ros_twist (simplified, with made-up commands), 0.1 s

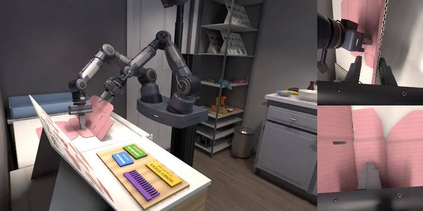R 590 -56 867, 3 26 -96, 100 -4 2, 0. L 473 -55 987, 67 -3 -74, -74 3 -67, 31. Base. Camera 906 921 1271, -63 -73 -27, -77 64 5

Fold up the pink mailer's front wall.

right_twist: {linear: {x: 0.000, y: 0.000, z: 0.000}, angular: {x: 0.00, y: 0.00, z: 0.00}}
right_gripper: {position: 0.000}
left_twist: {linear: {x: 0.081, y: -0.005, z: 0.046}, angular: {x: 0.00, y: 0.16, z: -0.01}}
left_gripper: {position: 0.030}
cmd_vel: {linear: {x: 0.000, y: 0.000}, angular: {z: 0.00}}
